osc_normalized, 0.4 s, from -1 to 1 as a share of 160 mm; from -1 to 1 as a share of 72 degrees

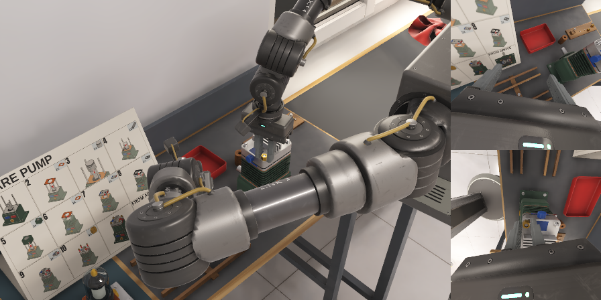R 427 92 212, 0 0 -100, 99 13 0, 19. L 519 280 197, 48 -46 -75, -69 -72 0, 94. Camera -101 934 1128, 45 -59 -67, -79 -61 0

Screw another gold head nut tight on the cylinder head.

[-0.001, 0.002, -0.002, 0.000, 0.000, 0.012, 0.87, 0.000, 0.000, 0.000, 0.000, 0.000, 0.000, -0.71]
